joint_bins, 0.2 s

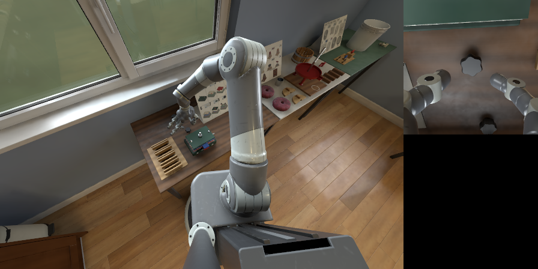R joints 3 45 31 105 -46 46 -75, 556 197 827, -1 0 -100, -35 94 0, 54, tips 0 -40 176, 30 125 157, 0 37 178, -30 125 157. Torso joints 751. Base. Camera 8 150 1604, 51 -5 -86, -9 -100 0

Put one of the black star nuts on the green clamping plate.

129 134 130 126 119 126 106 89 128 128 128 128 128 128 128 128 128 128 128 128 128 128 128 128
